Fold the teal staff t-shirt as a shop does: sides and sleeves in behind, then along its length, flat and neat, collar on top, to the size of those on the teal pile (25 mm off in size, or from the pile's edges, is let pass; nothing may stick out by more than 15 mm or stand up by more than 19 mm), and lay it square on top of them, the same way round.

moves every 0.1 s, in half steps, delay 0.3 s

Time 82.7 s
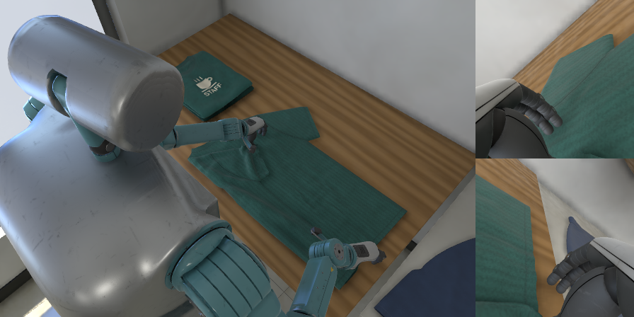C553 R577764352517598504596483523046t515517625i521577625m504577626e514698281 L505764469510598514443517420045t515483625i521423626m504423625e426692413

hold
hold
hold
L485498487496508504500e473500515
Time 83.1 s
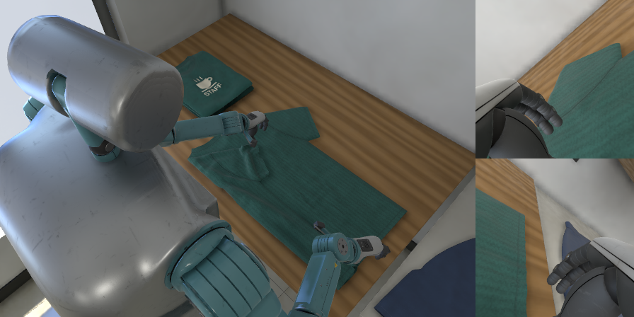C553 R578760353517598504596483523046t515517625i521577625m504577626e515698281 L505760469510598514443517420045t515483625i521423626m504423625e424692414

L469496473493518509500
L460496466491522511500
L462496465489522509500
L462496465489522509500
L460496466489524511500
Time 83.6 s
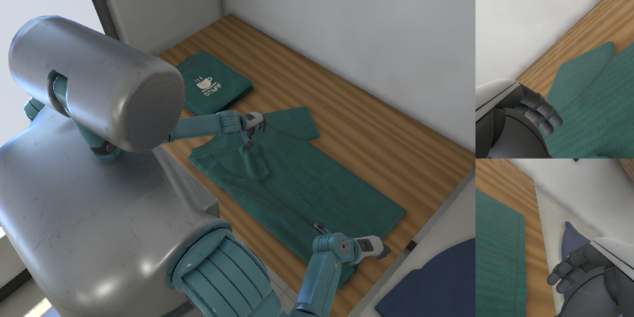C553 R578760353517598504596483523046t515517625i521577625m504577626e515698281 L501759466507599511436513424045t515483625i521423626m504423625e416692417

L460496464491524511500
L462494465491522509500
L462496463489522509500
L465498469489520509500
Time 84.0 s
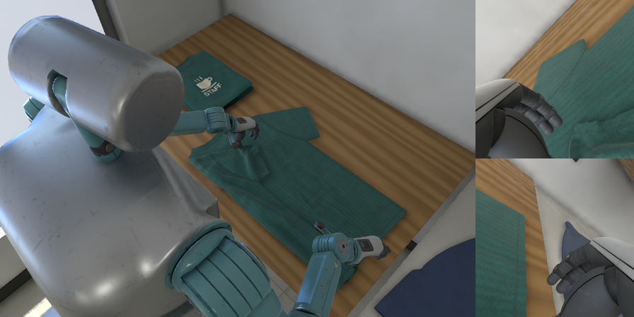C553 R578760353517598504596483523046t515517625i521577625m504577626e515698281 L492758457500600502423502436045t515483625i521423626m504423625e406690421

L478508480493514507500
L493518495
L502524500
L502524502
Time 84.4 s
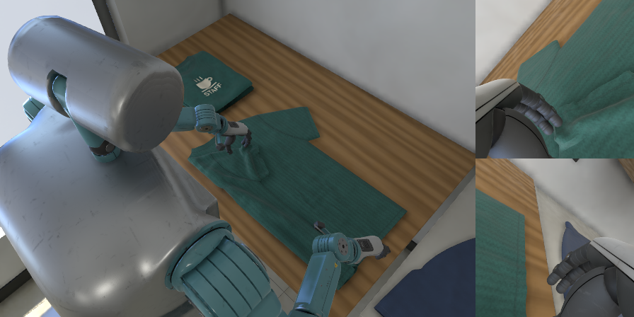C553 R578760353517598504596483523046t515517625i521577625m504577626e515698281 L485758451495600497416494447045t515483625i521423626m504423625e399687424

L502520504
L502514504
L504512504
L504512504
